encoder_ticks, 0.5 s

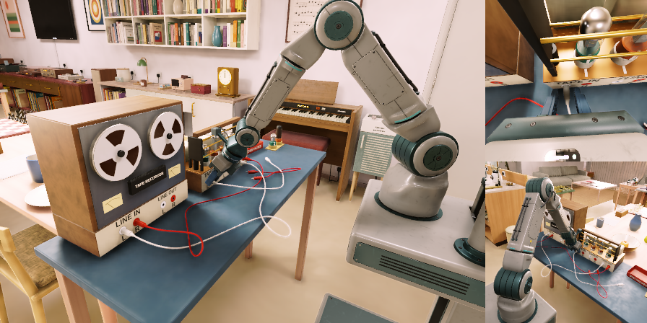R joints -29 37 -17 115 -12 -4 30, 626 122 851, 56 1 -83, 1 -100 0, 30. Torso joints 488. Base. Camera 138 806 1264, 45 -81 -38, -87 -49 3
1714,2473,1849,3356,1910,2001,2389,30,488,0,0,2048

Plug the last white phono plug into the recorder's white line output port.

1725,2398,1819,3427,1908,2000,2378,30,488,0,0,2048
